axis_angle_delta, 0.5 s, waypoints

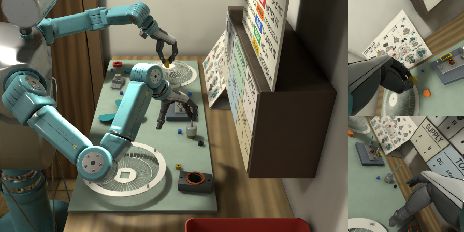R 541 -281 955, 0 0 -100, 97 26 0, 96, tips 15 -12 123, 21 106 124, 4 106 125. L 616 129 971, 0 1 -100, -100 -1 0, 8, tips 16 -36 124, 24 -59 125, 6 -59 125. Base. Camera 246 -1315 1671, 23 81 -54, 96 -26 1

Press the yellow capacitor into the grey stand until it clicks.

right position: 0.0 0.0 0.0; rotation: 0.96 0.15 0.23 0.1
left position: 4.9 -13.2 -2.0; rotation: -0.02 0.01 -1.00 13.5; gripper: 0.0; thumb: 0.3 -2.4 -1.1; index: -0.2 1.3 -0.5; middle: 0.0 1.2 -0.5
